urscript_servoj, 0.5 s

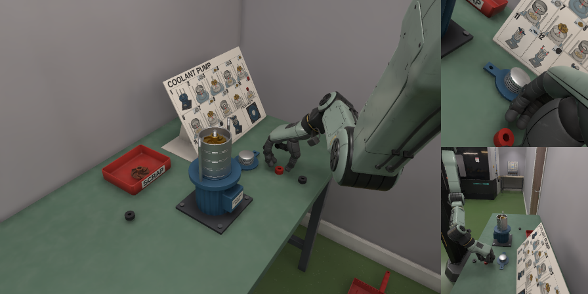R joints 61 22 60 36 -69 -74, 451 -430 36, 0 0 -100, 100 7 0, 35, tips 19 29 149, 30 83 150, 8 83 150, -14 49 79. Torso joints 755. Camera 85 327 678, 51 -63 -58, -77 -63 1
servoj([1.0706, 0.3859, 1.0558, 0.6222, -1.2113, -1.2975])
rq_move(178)
set_thumb([0.019, 0.029, 0.149])
set_index([0.030, 0.083, 0.150])
set_middle([0.008, 0.083, 0.150])
set_ring([-0.014, 0.049, 0.079])
set_torso([0.755])

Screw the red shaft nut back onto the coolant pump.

servoj([1.0704, 0.3950, 0.9990, 0.6342, -1.1701, -1.3286])
rq_move(179)
set_thumb([0.019, 0.030, 0.149])
set_middle([0.008, 0.084, 0.150])
set_ring([-0.014, 0.049, 0.080])
